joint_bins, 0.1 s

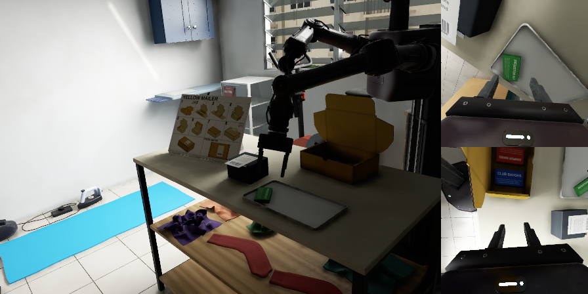R joints 114 4 -111 80 -60 34 35, 496 88 993, -8 25 -97, 68 72 13, 40. L joints 101 44 -119 67 -67 -3 12, 632 413 888, 23 24 -94, -96 24 -17, 69. Torso joints 699. Base. Camera 733 1446 1337, 5 -95 -32, -100 -3 -9

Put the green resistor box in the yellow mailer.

128 128 128 128 128 128 128 93 120 111 119 96 131 152 118 152 128 128 128 128
